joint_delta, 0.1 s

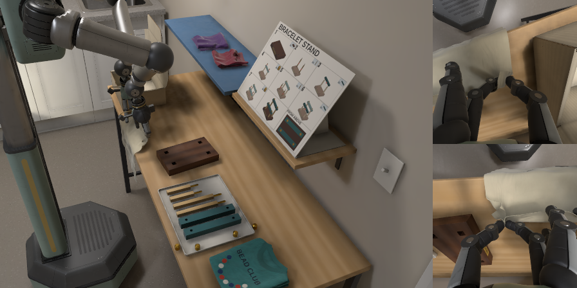R joints 72 20 -124 104 -53 -34 79, 381 -95 68, 15 -1 -99, -2 100 -1, 0, tips 0 -10 144, 23 77 145, 0 8 146, -23 77 145. L joints 72 19 -125 104 -58 -35 61, 378 124 65, 14 10 -98, 38 91 15, 0, tips 0 10 146, 23 -85 142, 0 -8 148, -23 -86 142. Torso joints 938. Base. Camera 76 -1490 1113, 33 72 -61, 92 -39 3

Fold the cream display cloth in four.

Rt500507497i500501500m500491496r500501500 Lt500480490i500497498m500528484r500497498 B500500500
